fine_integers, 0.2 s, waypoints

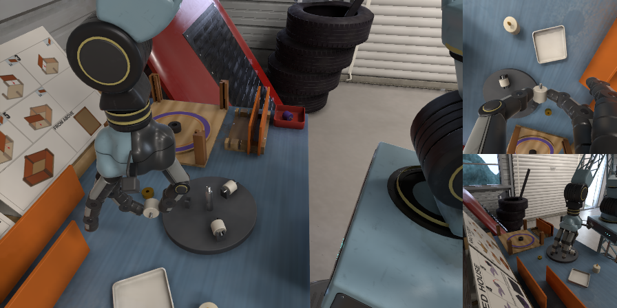R 489 232 975, 1 1 -100, 80 60 1, 23, tips 0 -23 176, 30 96 176, 0 23 178, -30 96 176. Camera 188 466 1383, 39 -67 -64, -86 -51 0
48860,23190,97515,14038,28076,111,2257,0,-2335,17576,3034,9573,17556,0,2252,17820,-3034,9643,17564

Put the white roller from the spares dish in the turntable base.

50172,19567,97402,9622,29941,-1,792,0,-1555,17258,3034,9466,17610,0,949,17422,-3034,9443,17634
